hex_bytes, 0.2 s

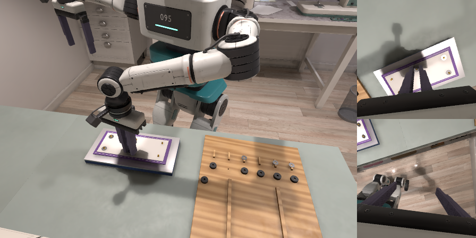R -402 357 842, 0 100 0, -82 0 57, 128. L -161 538 445, 0 100 0, -90 0 43, 16. Base. Camera 587, 0 67 74, 100 0 0

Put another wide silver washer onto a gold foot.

8008008008008008000007FC80382C800800800E90800800800
